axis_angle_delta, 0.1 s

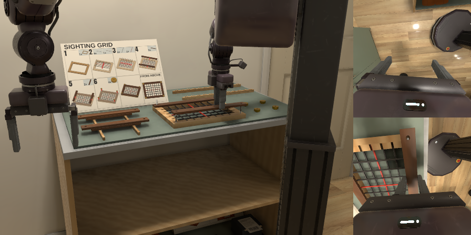R 178 -340 75, 0 1 -100, -61 79 0, 29. L 449 329 161, 0 0 -100, -88 -47 0, 110. Base. Camera -15 939 463, 26 -91 -32, -96 -27 0

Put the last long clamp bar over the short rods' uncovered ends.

right position: 0.1 0.0 -0.3; rotation: 0.74 -0.54 -0.40 0.1; gripper: 0.0
left position: 0.0 0.0 0.0
base: 0.0 0.0 0.0
